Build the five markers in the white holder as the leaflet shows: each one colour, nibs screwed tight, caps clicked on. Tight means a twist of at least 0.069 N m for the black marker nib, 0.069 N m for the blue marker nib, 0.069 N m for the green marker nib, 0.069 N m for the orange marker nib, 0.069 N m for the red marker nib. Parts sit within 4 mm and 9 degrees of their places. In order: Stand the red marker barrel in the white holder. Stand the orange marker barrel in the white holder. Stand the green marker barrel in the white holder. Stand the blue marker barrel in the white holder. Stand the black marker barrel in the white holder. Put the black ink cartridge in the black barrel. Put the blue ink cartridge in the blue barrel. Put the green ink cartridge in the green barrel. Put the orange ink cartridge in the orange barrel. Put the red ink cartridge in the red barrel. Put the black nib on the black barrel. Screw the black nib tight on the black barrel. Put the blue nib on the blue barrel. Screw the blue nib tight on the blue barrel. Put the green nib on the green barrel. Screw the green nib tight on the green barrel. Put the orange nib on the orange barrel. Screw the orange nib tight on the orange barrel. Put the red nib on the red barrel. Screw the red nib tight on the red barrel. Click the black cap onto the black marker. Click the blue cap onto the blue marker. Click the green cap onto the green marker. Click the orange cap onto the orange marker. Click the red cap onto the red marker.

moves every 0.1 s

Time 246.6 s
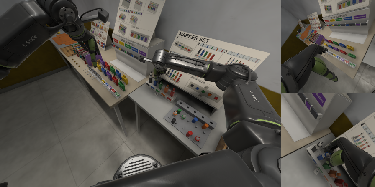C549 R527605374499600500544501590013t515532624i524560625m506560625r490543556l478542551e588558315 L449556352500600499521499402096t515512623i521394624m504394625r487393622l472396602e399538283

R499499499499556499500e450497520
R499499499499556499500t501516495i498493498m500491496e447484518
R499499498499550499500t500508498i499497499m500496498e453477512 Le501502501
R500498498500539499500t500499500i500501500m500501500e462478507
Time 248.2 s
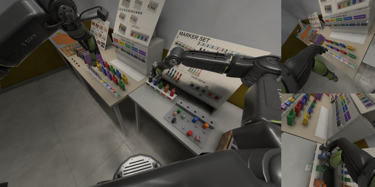C549 R527604374501600499449501586028t515526625i524568625m506568625r490541566l479539558e600546307 L449555352500600499521499402096t515512623i521394624m504394625r487393622l472396602e399538283

R500498500500463501500l500500501e503504498
R500498500500464501500l500500501
R500498500500463500500e493519507
R500498500500461500500e485529511
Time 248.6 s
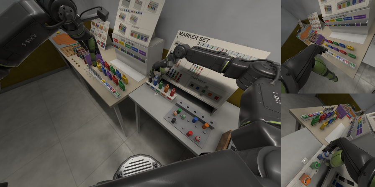C549 R528604375500600500411501546027t515526625i524568625m506568625r490540566l478539560e600551308 L449555352500600499521499402096t515512623i521394624m504394625r487393622l472396602e399538283

R498499499500458500500e475532516
R499500499500453499500e463529519
R500499499500448500500t500505500i500497500m500496500
R499500498500453500500t500506500i500495500m500495500
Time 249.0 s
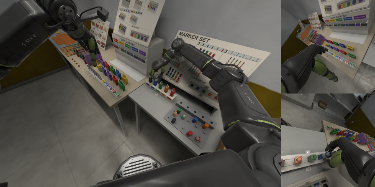C549 R528605375500600500403500476023t515528625i524566625m506566625r490540566l479539560e585561316 L449555352500600499521499402096t515512623i521394624m504394625r487393622l472396602e399538283

R498498498500465500500t500506500m500495500
R500497498500479499500t500506500i500495500m500495500
Rt500506500i500495500m500495500
R501498499501499499500t500501500i500495500m500499500
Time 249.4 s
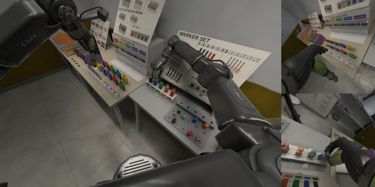C549 R528604374500600500412500452015t515532625i524562626m506562626r490540566l479539560e573559320 L449556352500600499521499402096t515512623i521394624m504394625r487393622l472396602e399538283

R500499499t500505498i499499499m500498498
Rt501512496i499497498m500495497r500501498l500500498
Rt502517494i498495498m500493497r500500497l501500497
Rr500500497
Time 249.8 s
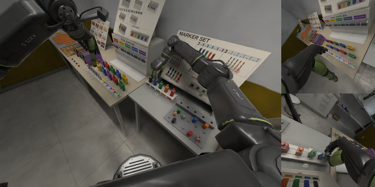C549 R528604375500600500412500452013t515534624i524562625m507562625r490540564l479539557e573559320 L449555352500600499521499402096t515512623i521394624m504394625r487393622l472396602e399538283

R500499498500501500500t501517495i499492498m499491497r500500497l501501497
R500499498500507500500t502522492i498488496m499488495r500500497
R500499498500514500500t502524491i498487496m499487495r500500497l500500498
R501499499500522500500t502525490r500500497l500500498
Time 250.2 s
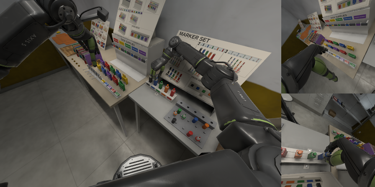C549 R528605374500600500407500462012t515534624i524561625m506561625r490540561l479540555e577560319 L449555352500600499521499402096t515512623i521394624m504394625r487393622l472396602e399538283

R501499499500530500500i498487495l500501498
R500499498500537500500t503527489m500487494r500501497l500501498e538502482
R500499498501543500500l500501498
R500499498501545500500
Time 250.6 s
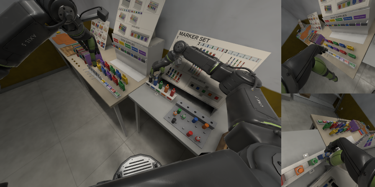C549 R528605374501600500403501524012t514534624i524560625m506561625r490541557l478541552e593562312 L449555352500600499521499402096t515512623i521394624m504394625r487393622l472396602e399538283

R500499498500544500500r499501499l500501499
R499499498500542500500
R499499498500540500500
R499499499500541500500r500502499
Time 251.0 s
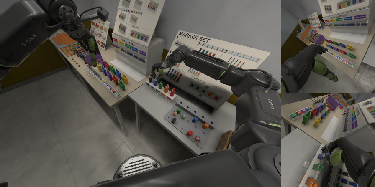C549 R528605374500600499435501576012t514534624i524560625m507561625r490542557l478542551e601559307 L449556352500600499521499402096t515512623i521394624m504394625r487393622l472396602e399538283

R499498499500543500500e496502503
R499498498500538500500
R499499499500529500500
R499499499500521500500
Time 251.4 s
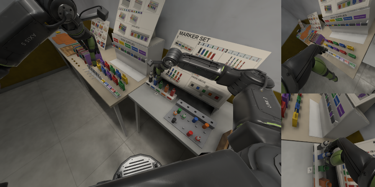C549 R527604374499600499481500598012t514534624i524560625m507561625r490543556l478542551e599560308 L449555352500600499521499402096t515512623i521394624m504394625r487393622l472396602e399538283

R500499499500519499500
R499499499500519499500
R499499499500518500500
R499499499500518500500
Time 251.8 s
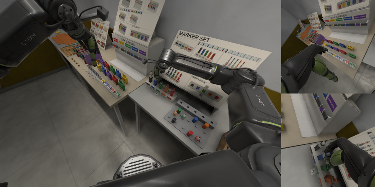C549 R527604374499600500505500600012t514534624i524560625m507561625r490543556l478542551e594560311 L449555352500600499521499402096t515512623i521394624m504394625r487393622l472396602e399538283

R500499498500519499500
R500498499500518499500t505527489
R500498499500518500500e485496508
R500498499500519500500e485492508
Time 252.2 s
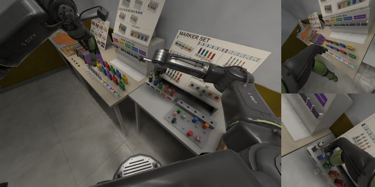C549 R527605374500600500537500593012t513534624i524559625m507562625r490543556l478542551e588560315 L449555352500600499521499402096t515512623i521394624m504394625r487393622l472396602e399538283

R500498499500519500500
R500498499500515500500t507527489
R500498499500510500500
R500498499500507500500t509527489m499485493
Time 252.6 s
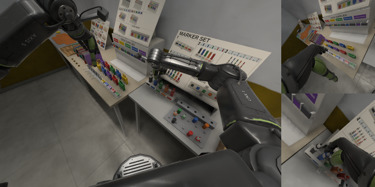C549 R527605374500600500554500584011t512534624i525559625m507562625r490543556l478542551e583559317 L449555352500600499521499402096t515512623i521394624m504394625r487393622l472396602e399538283

R500499499500500500500
hold
hold
Rt509527488
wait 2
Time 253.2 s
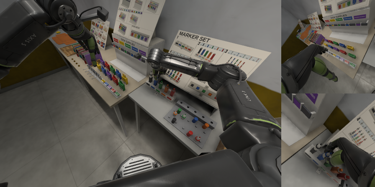C549 R527605374500600500553500585011t513534624i525559625m507562625r490543556l478542551e583559317 L449555352500600499521499402096t515512623i521394624m504394625r487393622l472396602e399538283

R500498499500502500500t510527489
R500498499500505500500
R500499499500505500500
R501499499500504500500
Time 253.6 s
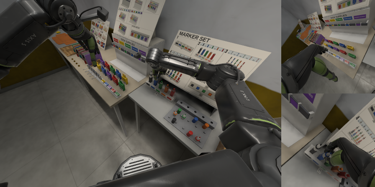C549 R527605374500600500557500582012t514534624i525559625m507562625r490543556l478542551e582560318 L449555352500600499521499402096t515512623i521394624m504394625r487393622l472396602e399538283

R501499498500503500500
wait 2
Rt507520493i498492497m499489496
R500498499t502506498i499498499m500497499
Rt500499500i500501500m500501500
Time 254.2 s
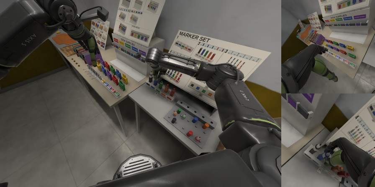C549 R527605374500600500559501581013t513533624i525560625m507563626r490543556l478542551e581560318 L449555352500600499521499402096t515512623i521394624m504394625r487393622l472396602e399538283

Rt500497500i500503500m500503500
R500499499t501494500i500505500m500505500
Rt502491499i500509500m499508499r500500503l500500503
Rt501493500i499507501m499504500r500498506l501498505
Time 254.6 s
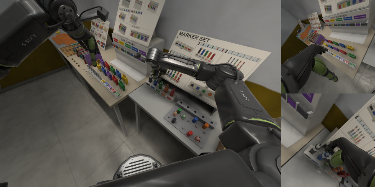C549 R527605374500600500559501581028t514526624i525567625m507569625r490543558l478542553e581560318 L449555352500600499521499402096t515512623i521394624m504394625r487393622l472396602e399538283

Rt501497500i499503500r500496505l500499503
R500496499i499500500r500498505l501498505
R500484499r500501503
R502475495500497500500r500501503
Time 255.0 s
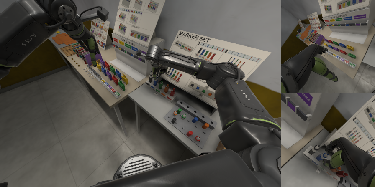C549 R527602374500600500559500581030t515524624i524569625m506569626r490541563l479539558e581559318 L449555352500600499521499402096t515512623i521394624m504394625r487393622l472396602e399538283

R508479482500486500500r500500502l500500502
R516489470500476500500
R521498464500470500500r500499501e552497471
R521504462500468501500
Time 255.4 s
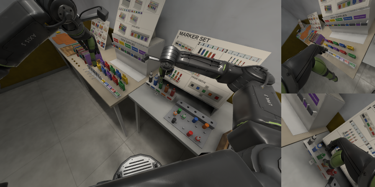C549 R534597361500600500525500597030t515524624i524569625m506569626r490540566l478539560e597556310 L449555352500600499521499402096t515512623i521394624m504394625r487393622l472396602e399538283

R521507461500467501500
R520508461499467500500
R520507461499467500500
R520507462500468500500
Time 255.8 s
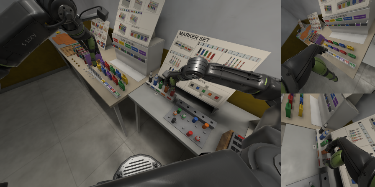C549 R542600347500600500481500598030t515524624i524569625m506569626r490540566l478539560e617556290 L448555352500600499521499402096t515512623i521394624m504394625r487393622l472396602e399538283

R520508462500468500500
R520508461499467500500
R520508462499468501500
R520509463499468501500
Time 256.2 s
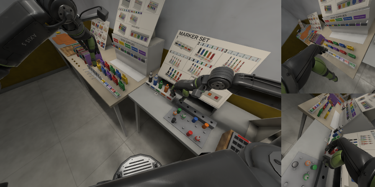C549 R553604328500600500433500574030t515524624i524569625m506569626r490540566l478539560e629553267 L448555352500600499521499402096t515512623i521394624m504394625r487393622l472396602e399538283

R520510463499468500500
R520510464500469500500
R517509469500473501500
R513509476499479501500e502499483
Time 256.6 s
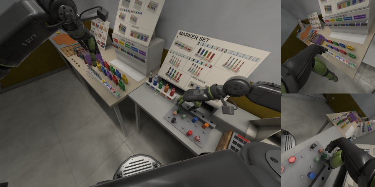C549 R561609314500600500408500540030t515524624i524569625m506569626r490540566l478539560e632548251 L448555352500600499521499402096t515512623i521394624m504394625r487393622l472396602e399538283

R507508485499487501500
R503506492500493500500
R502503496
hold
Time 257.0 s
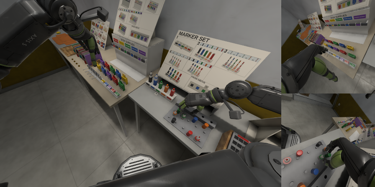C549 R562611311500600500405499531030t515524624i524569625m506569626r490540566l478539560e632549248 L448555352500600499521499402096t515512623i521394624m504394625r487393622l472396602e399538283

hold
R499499499
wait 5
R499498499
hold
hold
R499501499
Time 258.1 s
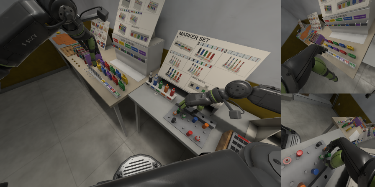C549 R562611311500600500405500531030t515524624i524569625m506569626r490540566l478539560e632549249 L448555352500600499521499402096t515512623i521394624m504394625r487393622l472396602e399538283

R499512499
R499523499499500500500
R499525499
R499521499t500505500i500496500m500494500
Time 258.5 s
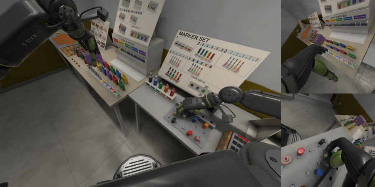C549 R562621311499600499405500531030t515524624i524569625m506569626r490540566l478539560e632549251 L448555352500600499521499402096t515512623i521394624m504394625r487393622l472396602e399538283

R500513499
R500505499i500496500m500494499
Rt500504500i500496500m500494499
Ri500496500m500495500
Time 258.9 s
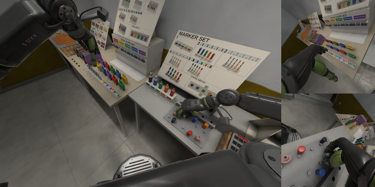C549 R562623311499600499405500531018t515530624i524563625m506561625r490540566l478539560e632549253 L448555352500600499521499402096t515512623i521394624m504394625r487393622l472396602e399538283

R499499499t500504500i500495500m500496500
Rt500499500i500495500m500501500
Ri500495500
Rt500507498i499499499m500496498l500500499
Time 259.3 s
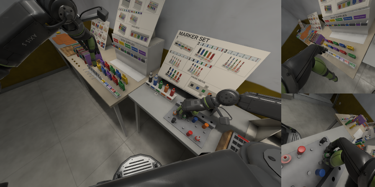C549 R562623311499600499405500531017t515528625i524559626m506561625r490540566l478539560e632549253 L448555352500600499521499402096t515512623i521394624m504394625r487393622l472396602e399538283

Rt501513497i499498499m500493498r500500497l501500497
R499497499t501510498i499500499m500496499
R499484500500499500500t501509498i499497499m500496499r500500497
R497470504500497500500t501510497i499495498m500494498r500500497l501500498
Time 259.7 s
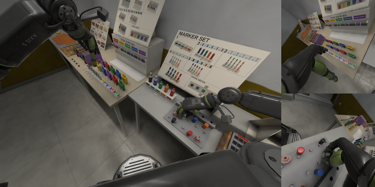C549 R562621311499600499405500530014t515531624i524561625m506560626r490540563l479539557e632549252 L448555352500600499521499402096t515512623i521394624m504394625r487393622l472396602e399538283

R490462518500489500500t501511497i499494498l501500498
R482460533500481500500t501512496i499494498m499493497r500500497l500500498
R477466545500474499500t501514496i499493498m499492497r500500497l500500498
R474475552500471499500t501515495m499492496l500500498
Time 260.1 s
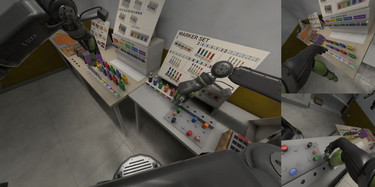C549 R554604328500600499400500498013t516532624i524560625m506559625r490540559l479539554e628553270 L448555352500600499521499402096t515512623i521394624m504394625r487393622l472396602e399538283

R472482554500470500500r500501498l500501498e461509577
R472485552500469500500r500501498l500501498e451502573
R474487549500470499500e444499565
R475489547500472499500e437498558
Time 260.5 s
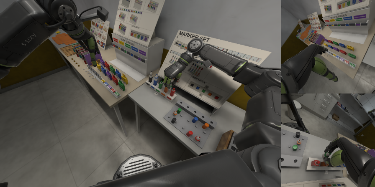C549 R543598351500600498411500454013t516532624i524560625m506559625r490540557l479540552e607555302 L448555352500600499521499402096t515512623i521394624m504394625r487393622l472396602e399538283

R478492542501476500500r499501499l500501499e438495546
R481495537501479500500
R487499525501485499500
R493502513501492499500t500514496r500502499
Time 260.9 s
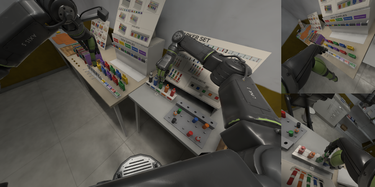C549 R536597364500600498427499432013t516532624i524560625m506559625r490541556l478541551e583554317 L449555352500600499521499402096t515512623i521394624m504394625r487393622l472396602e399538282

R498502505501497499500
R500501501
hold
hold
